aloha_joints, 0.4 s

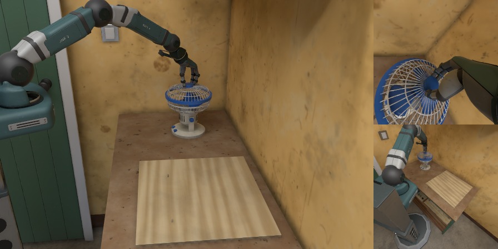R joints -9 58 62 23 0, 794 133 253, 0 0 -100, 99 16 0, 36, tips 15 21 124, 24 72 125, 7 72 125. Torso joints 778. Base. Camera -33 -1189 777, 47 77 -43, 85 -52 1
[-0.159, 1.012, 1.091, 0.396, 0.000, 0.38, 0.015, 0.021, 0.124, 0.024, 0.072, 0.125, 0.007, 0.072, 0.125, 0.778, 0.000, 0.000, 0.000]

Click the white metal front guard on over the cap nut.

[-0.159, 1.039, 1.089, 0.369, 0.000, 0.22, 0.018, 0.049, 0.116, 0.022, 0.057, 0.122, 0.006, 0.059, 0.121, 0.778, 0.000, 0.000, 0.000]
